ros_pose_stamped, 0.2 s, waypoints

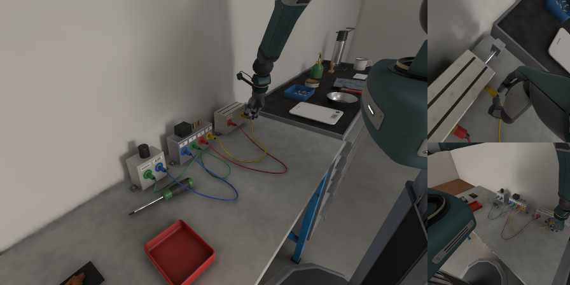R 482 -366 42, 25 52 -82, -22 -79 -57, 7, tips 18 31 106, 18 63 108, 7 44 66. Base. Camera 248 514 504, 35 -76 -54, -91 -41 -2
pose: {position: {x: 0.4817, y: -0.3661, z: 0.0416}, orientation: {x: -0.943, y: 0.143, z: -0.087, w: 0.288}}
gripper: {position: 0.0073}
thumb: {thumb_x: 0.0181, thumb_y: 0.0312, thumb_z: 0.1058}
index: {index_x: 0.0182, index_y: 0.0625, index_z: 0.1079}
middle: {middle_x: 0.0066, middle_y: 0.0444, middle_z: 0.0659}
base: {forward: 0.0000, left: 0.0000, turn_left: 0.000}

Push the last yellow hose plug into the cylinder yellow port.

pose: {position: {x: 0.4811, y: -0.3661, z: 0.0421}, orientation: {x: -0.943, y: 0.143, z: -0.084, w: 0.290}}
gripper: {position: 0.0077}
index: {index_x: 0.0182, index_y: 0.0630, index_z: 0.1079}
middle: {middle_x: 0.0066, middle_y: 0.0444, middle_z: 0.0719}
